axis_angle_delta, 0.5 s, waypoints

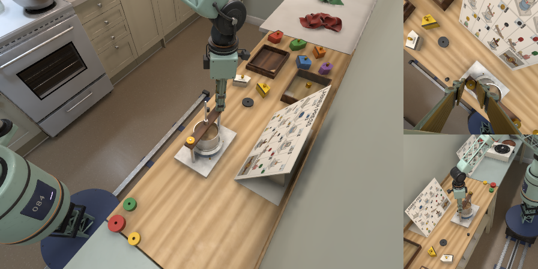R 804 374 1010, 0 0 -100, 6 -100 0, 37. Base. Camera 788 -196 1626, -6 55 -83, 100 6 -3

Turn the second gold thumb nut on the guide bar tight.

position: 0.0 0.0 0.0; rotation: 0.00 0.00 -1.00 4.3; gripper: 1.9
base: 0.0 0.0 0.0
